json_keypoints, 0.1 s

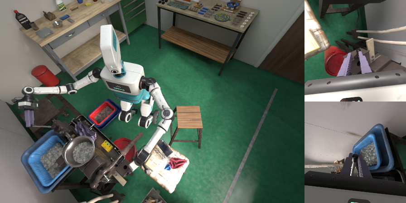R 631 -493 307, 81 42 -41, -31 -30 -90, 21. L 667 278 61, 38 -35 -85, 78 -38 51, 25. Base. Camera 673 531 1175, -47 -22 -85, -32 95 -7
{"right": {"points": [534.1, -543.1, 356.3, 637.2, -486.3, 325.2, 624.6, -498.7, 288.0]}, "left": {"points": [620.9, 320.5, 163.4, 684.6, 269.5, 72.6, 649.4, 286.5, 49.6]}, "base": [0.0, 0.0, 0.000]}

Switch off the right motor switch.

{"right": {"points": [581.0, -525.3, 351.1, 680.7, -466.8, 317.3, 676.9, -474.6, 298.7]}, "left": {"points": [614.9, 322.7, 157.2, 678.3, 271.2, 66.4, 643.0, 288.2, 43.5]}, "base": [0.1, 0.0, 0.000]}
